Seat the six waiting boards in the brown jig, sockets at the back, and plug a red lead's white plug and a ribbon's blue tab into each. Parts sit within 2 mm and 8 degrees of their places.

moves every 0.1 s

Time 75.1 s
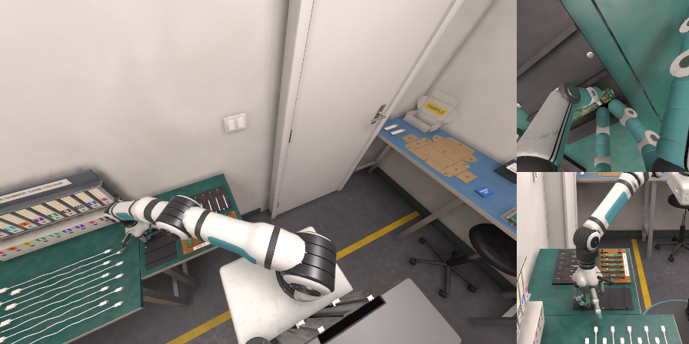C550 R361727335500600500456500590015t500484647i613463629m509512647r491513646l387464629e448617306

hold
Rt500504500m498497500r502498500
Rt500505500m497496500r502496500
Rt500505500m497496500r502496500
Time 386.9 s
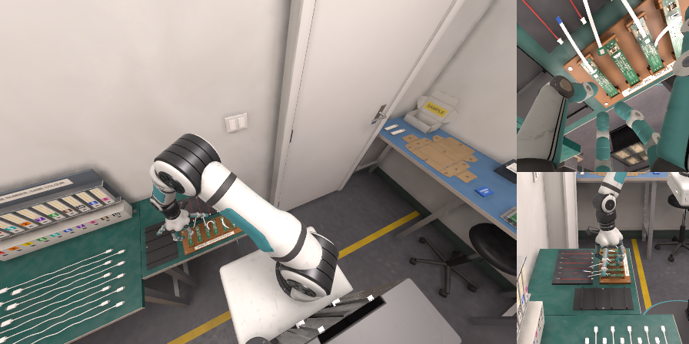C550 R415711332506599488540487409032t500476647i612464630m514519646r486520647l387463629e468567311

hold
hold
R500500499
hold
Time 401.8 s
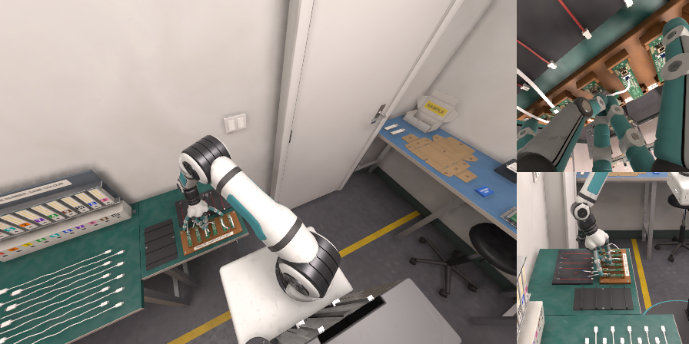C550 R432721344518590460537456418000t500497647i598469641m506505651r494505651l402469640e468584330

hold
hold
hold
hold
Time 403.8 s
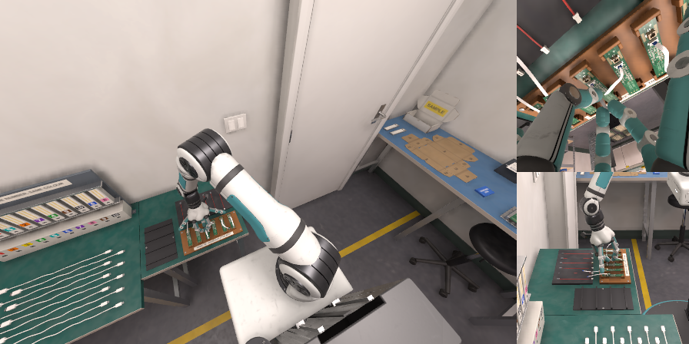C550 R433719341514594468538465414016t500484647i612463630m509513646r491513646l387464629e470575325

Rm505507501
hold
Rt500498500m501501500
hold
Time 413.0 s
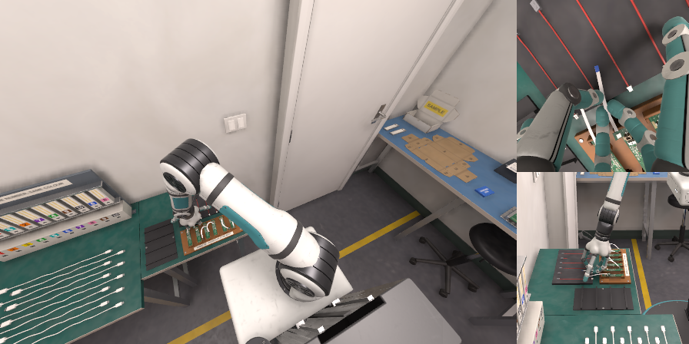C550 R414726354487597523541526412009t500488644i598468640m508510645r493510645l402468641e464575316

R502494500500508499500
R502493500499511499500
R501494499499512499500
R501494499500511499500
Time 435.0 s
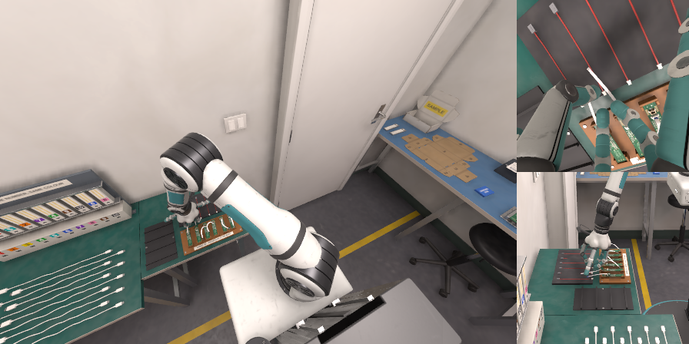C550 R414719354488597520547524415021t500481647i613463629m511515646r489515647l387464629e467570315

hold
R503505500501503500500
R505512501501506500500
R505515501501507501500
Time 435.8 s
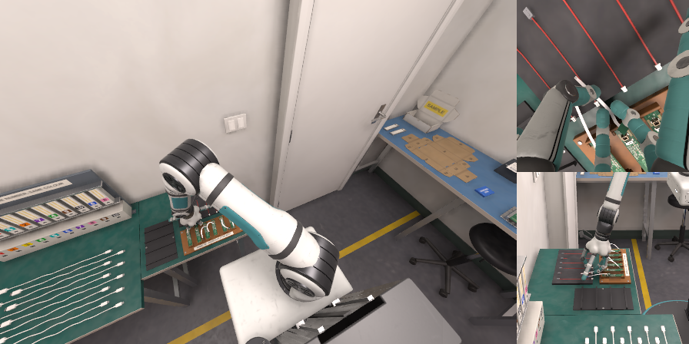C550 R416726354490597523538525411021t500481647i613463629m511515646r489515647l387464629e464575316

R501503500
R501502500
hold
Rm500500501
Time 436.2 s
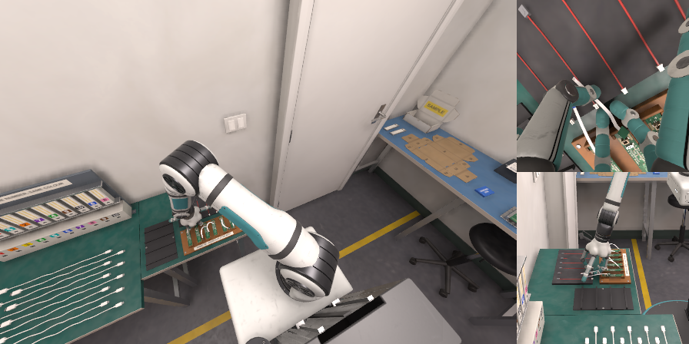C550 R416727354490597523538525411020t500481647i613463629m510514646r489514647l387464629e463576316

Rt500503500r502499500
Rt500505500m498497501r503497500
Rt500504498i499500501m499498499r503497498l501500501
Rt500505498i496501504m497496498r504496498l505502504
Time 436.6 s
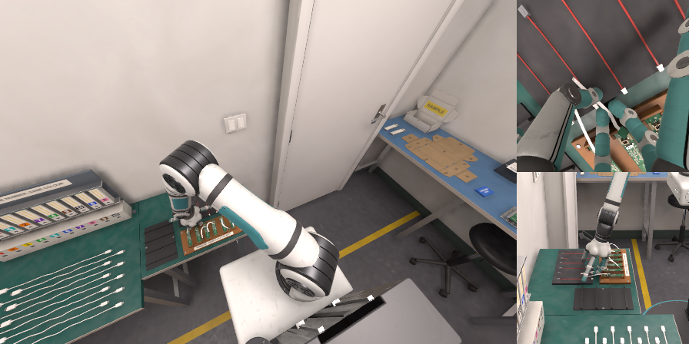C550 R416727354490597523538525411014t500486647i613463629m509513647r491512647l387463629e463576316

R501498499t500501500i499500500m499499500r501499500l500500499
R501494499500497500500t500501500m499499500r501500500l499500499
R501490500499494500500t500501499i498501501m499498499r501499499l501500501
R501489500499492500500t500502499i496501503
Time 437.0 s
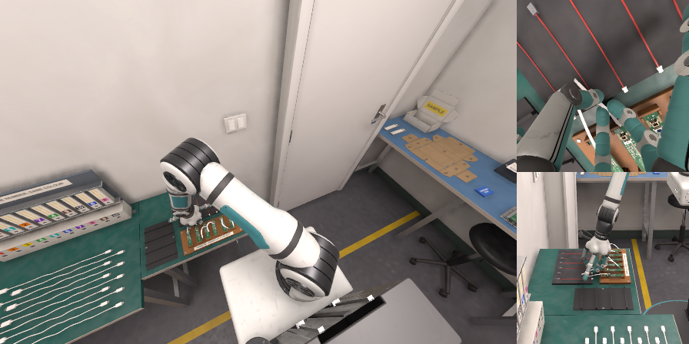C550 R416725354489597522543525413009t500488645i610464631m508510646r493510645l390464631e465574316

R501490499499492500500i497501503l505502504
R501492499500495500500i498501502l506502505
R501495499500498500500i497501503
R501496498500498500500i496502503l504501503
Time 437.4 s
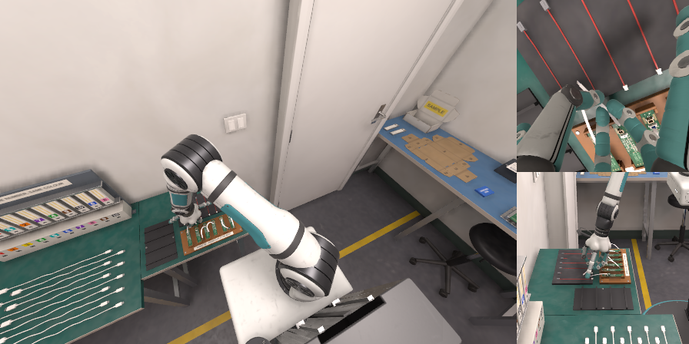C550 R416722354488597521549524416008t500489645i607465634m508510645r493510645l395466636e466572316

R502495499i495502504l503501502
R502495499500499500500
R502495499500499500500
R502495498l501500501
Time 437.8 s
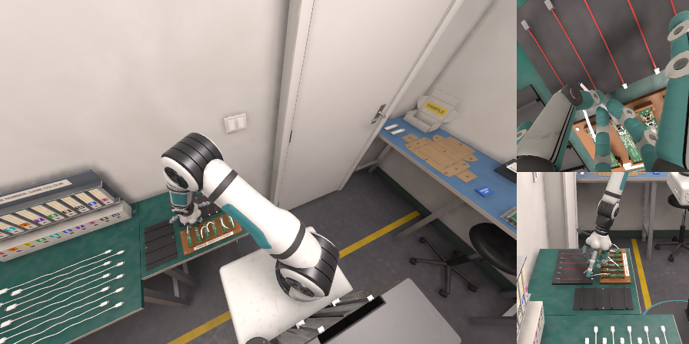C550 R416720354487597521551524418008t500489645i602467637m508510645r493510645l398467638e467571316

R502494497i499500501
R502493497
R501493498
R501495498
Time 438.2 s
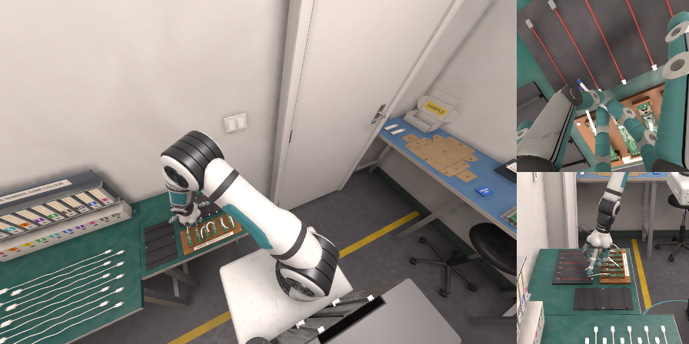C550 R416718353487597521551524418008t500489645i602467638m508510645r493510645l398467638e468569315

Ri499500500m499499500
Rt500501500l501500500
Ri499500501
Rr501499500l501501501
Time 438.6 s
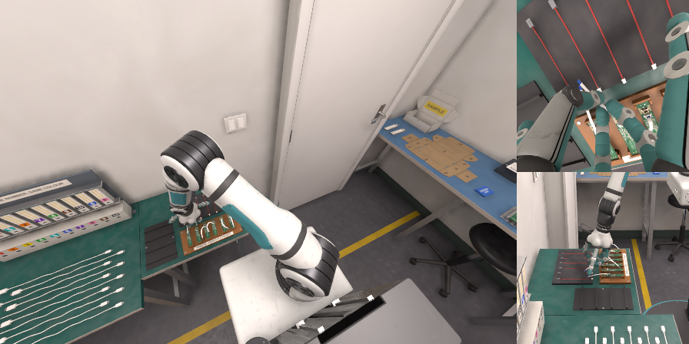C550 R416718353487597521551524417007t500490645i601467639m507509645r493509645l400467639e468568314

Ri499501501
Ri499500500l501501501
Rt500501499m499499499
Ri499500500l502500501
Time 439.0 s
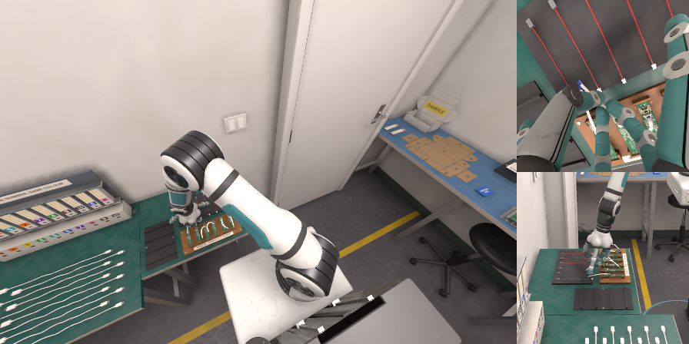C550 R416718353487597521551524417005t500491645i600467639m507509645r493509645l401468640e468568314

Ri499501501r501499499
hold
Ri499501501
hold
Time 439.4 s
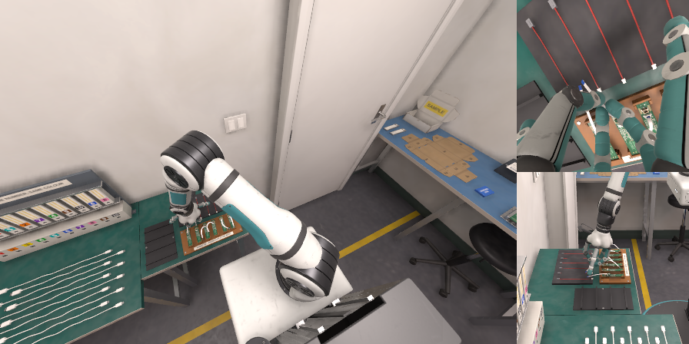C550 R416718353487597521551524417004t500491644i599468640m507508645r493508645l401468640e468568314

Ri499500501l501501501
hold
hold
hold
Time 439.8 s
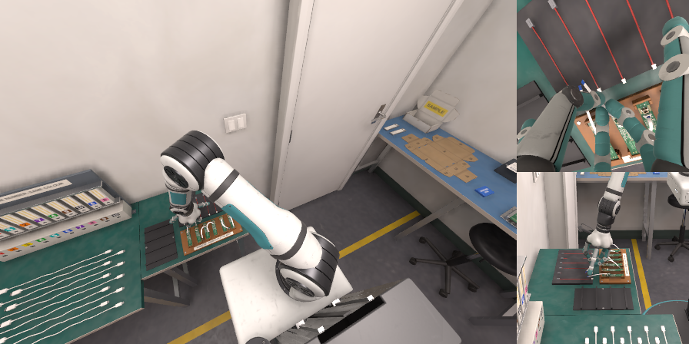C550 R416718353487597521551524417004t500491644i598468641m507508645r493508645l402469641e468568314

R502496498500503500500i501500499
R504494497500506500500
R505496495500509500500
R506498494500510500500i499500500
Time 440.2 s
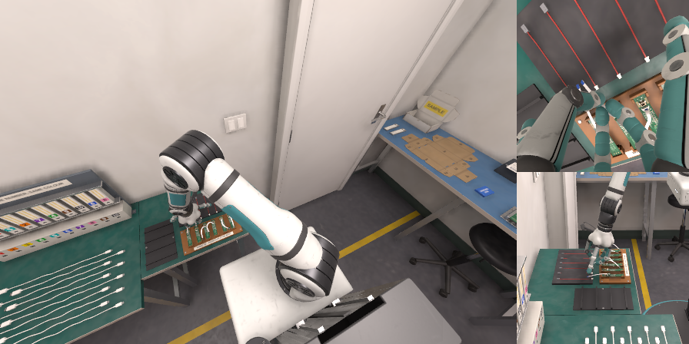C550 R418717351490597522542524412004t500491644i599468640m507508645r493508645l402469641e468567313

R506498493500511500500
R506499493500511500500
R505501494500508500500
R504504496500505500500
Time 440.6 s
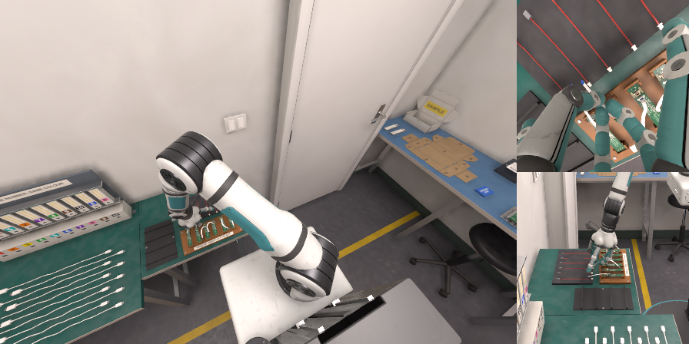C550 R419717349493597523529524407004t500491644i597468641m507508645r493508645l402469641e468567312

R503505498
R502505499
R502505500
R502504500
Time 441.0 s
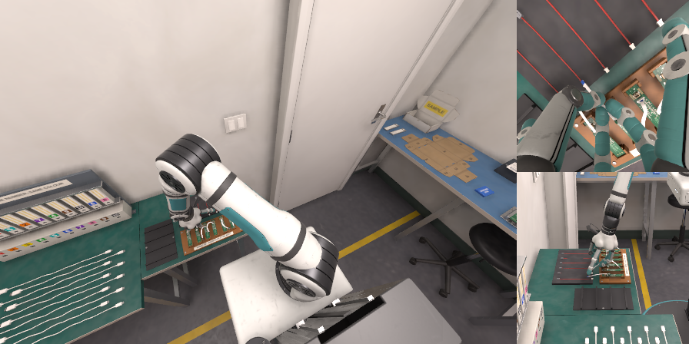C550 R420720348493597523529524407004t500491644i597468640m507508645r493508645l402469641e466568312

R501502499
hold
hold
hold
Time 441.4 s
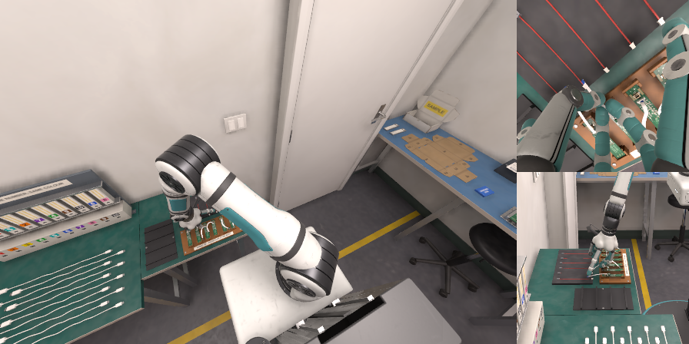C550 R420721348493597523529524407004t500491644i597468640m507508645r493508645l402469641e466569312

hold
hold
R501498500500506500500
R501498500500511500500
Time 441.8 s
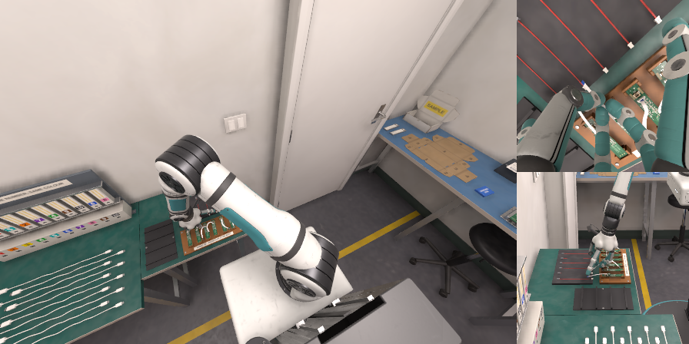C550 R420720348495597523523524406004t500491644i597468640m507508645r493508645l402469641e466569312

R501500499500508500500
R501502499
R501502500
R501502500
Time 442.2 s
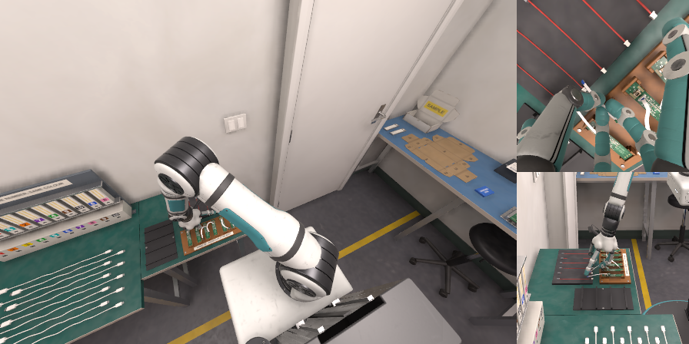C550 R420721348496597523518524405004t500491644i597468640m507508645r493508645l402469641e465570312

R502502499
R502502499r501500500
Rt500498501i504499498m500501501r500501501l496498497
Rt500494502i511497493m502504501r498504501l490496492
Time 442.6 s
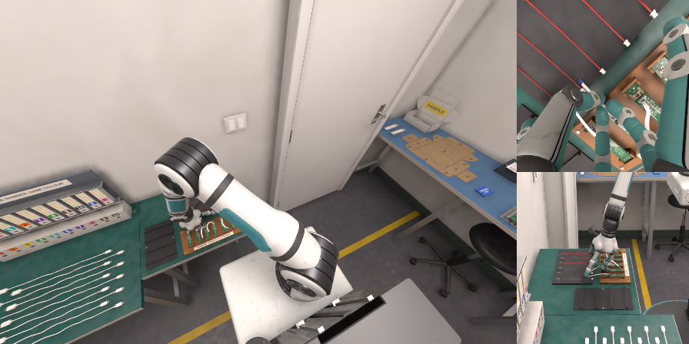C550 R420722348496597523519524405006t500490645i600468639m507509645r493509645l400468640e465571312

Rt500491502i514495490m504506501r496506501l488496491
Ri510496491l489497491
Rt500496501i505498495r498504501l493498494
Ri504499496m501502501r499502501
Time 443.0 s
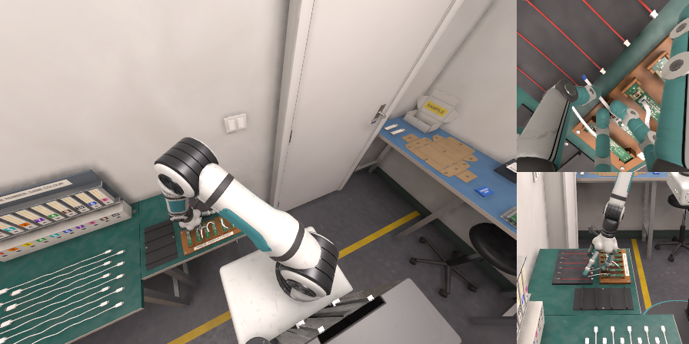C550 R420722348496597523519524405019t500482647i609464632m511514646r490514646l388464630e465571312

Ri502500498
hold
Ri502499498r499502501
Ri502499498
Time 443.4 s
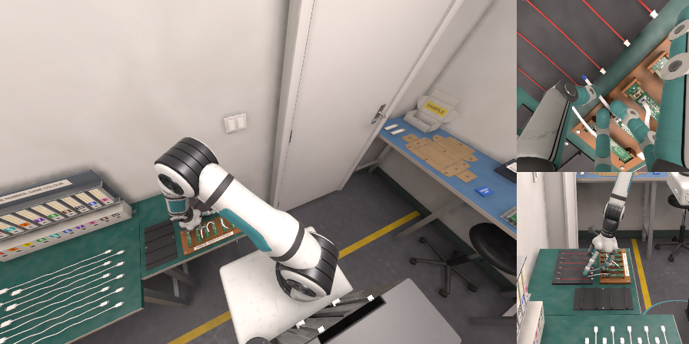C550 R420722348496597523519524405020t500481647i608465633m511514646r490514646l387464629e465571312

R501495500
R501491500i504499496r498502501
R501490500500499500500r499500500
R500491501500497500500r500499500
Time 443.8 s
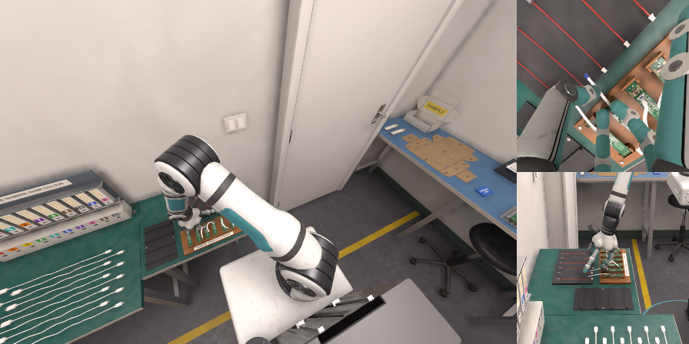C550 R420719349496597523520524405022t500481647i609465633m511515647r488516647l387464629e466569312

R497493506500492501500i502499498
R494496511500487501500
R492498513500485500500
R493499511500485500500i504499496
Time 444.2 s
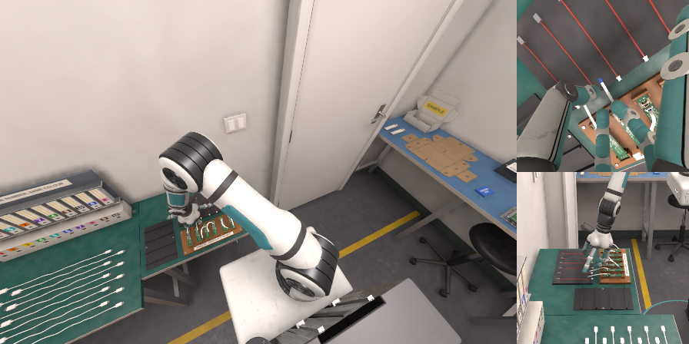C550 R416718353491597522538524410021t500481647i608465633m511515647r489515647l387464629e467569314

R496499506501491500500
hold
hold
hold
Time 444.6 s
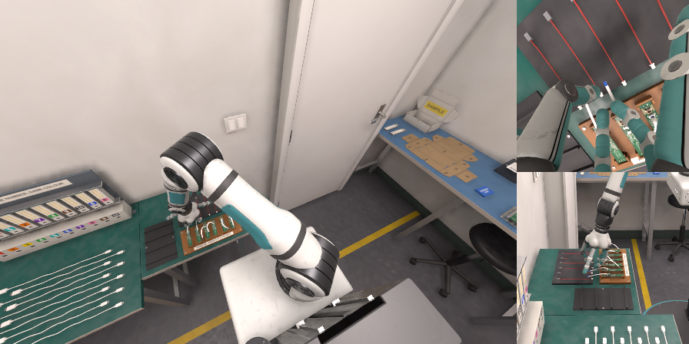C550 R416718354490597522542524413021t500481647i608465633m511515647r489515647l387464629e467569315

R503505500498504500500
R505511500496508499500
R505514500496510498500
R504513499497510499500
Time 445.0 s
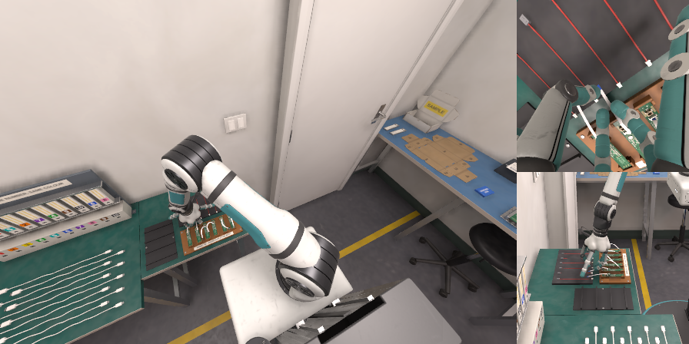C550 R417723354494598518532519407021t500481647i608465633m511515647r489515647l387464629e466573316

R503509499498506500500
R502505500
R502504500
R502503499
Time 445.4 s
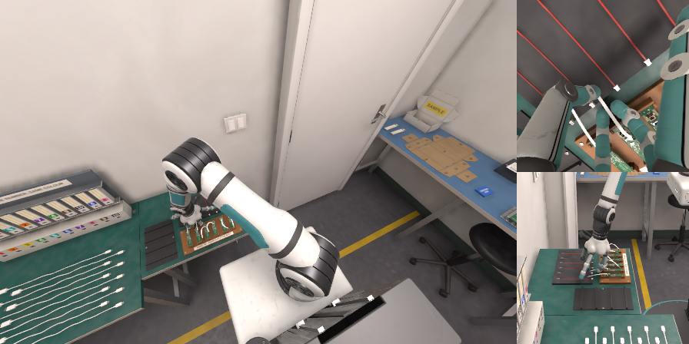C550 R418726354495598517529518406021t500481647i608465633m510515647r489515647l387464629e465576318

R501502499
Rr501500500
Rm501500500
Rt500502500m500499500r502499500
Rr501500500
Rt500504498i503499497m499497499r503498499l502501502
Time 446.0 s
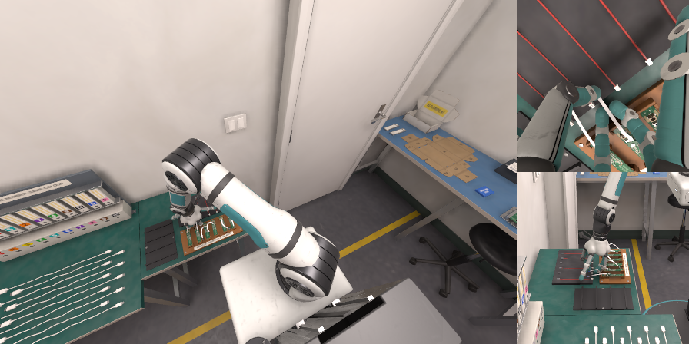C550 R417727354495598517529518406018t500482647i608465633m510514646r489513647l387464629e464576318

Rt500505497i500500499m498497498r503497498l505501505
Rt500504498i499500501m498497499l506502505
Ri498500501l506502505
Ri499500501l506502504
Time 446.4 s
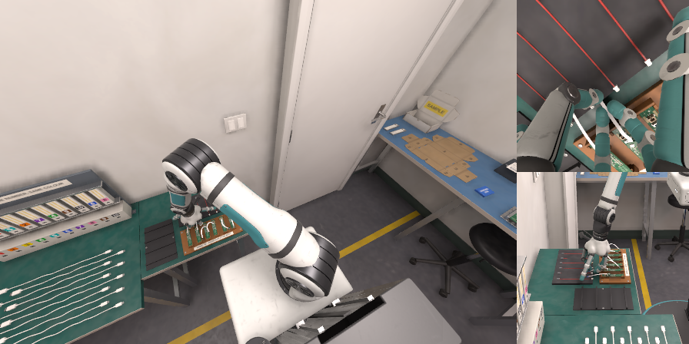C550 R418727354495598517529518406010t500487644i606466635m508511645r492510645l392465634e464576318

Rt500497502i507498494m501501502r499502502l494498495
Rm501501501r499502501
Rt500501499i503499497m499498499r501499499l497499498
R501498500t500499500i503499497m500499500r500501500l498499498
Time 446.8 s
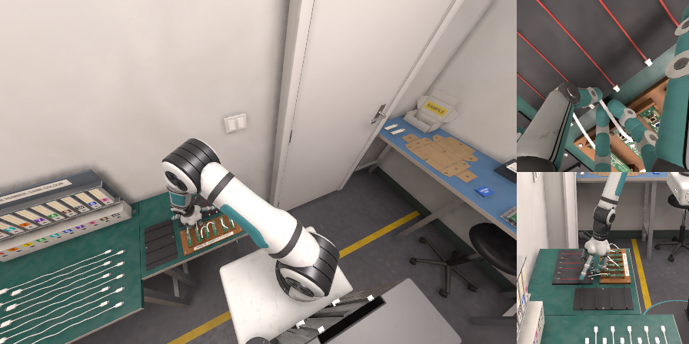C550 R418727354495598517529518406013t500485646i611464631m508512646r491511646l389464631e464576318

R501496499501499500500t500502499i500500499m499498499r501499499l500500499
R501494499502498501500t500502499i496501504m499498499r501498499l502501502
R501494499503497501500i494502505l504501503
R502494499503497501500i494502505r501499500l503501503
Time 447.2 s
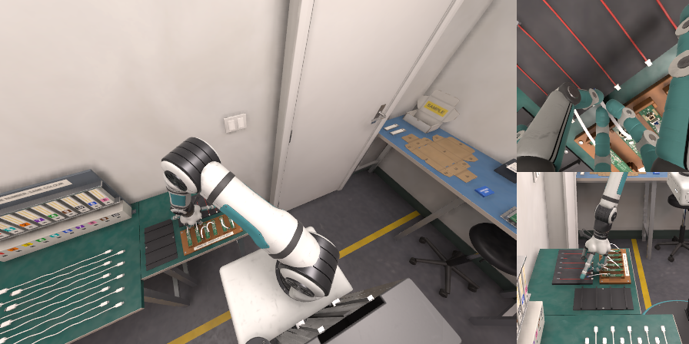C550 R417725354493598520531521407008t500488644i608465633m507509645r492510645l392465634e465574317

R501494499503497501500t500501500i494502505l503501502
R501493499502497501500i494502505l504501503
R501494499i495502504l504501503
R502495499501499500500i498501501l505501503
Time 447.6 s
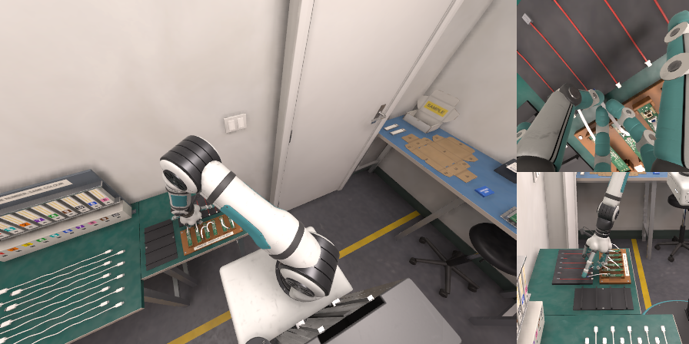C550 R417723354491597522535524409007t500489644i602467639m507509645r492510645l396466637e466572316

R502496499
R501496499500499500500i499500500l503501502
R502495499i497501502l503501502
R502495499
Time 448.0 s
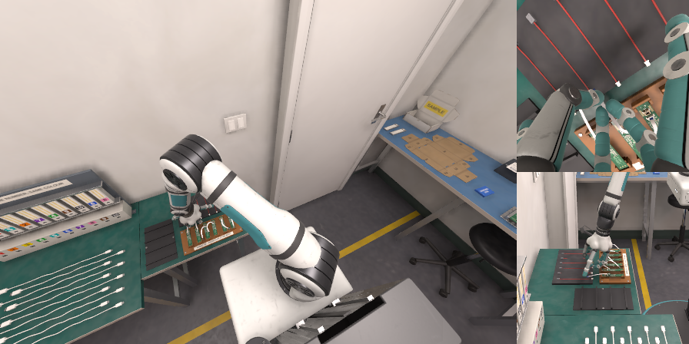C550 R418721354491597522536524410007t500489644i600468639m507509645r493510645l401467640e466571315

R501494499
R501494499
R501493499
R501493500
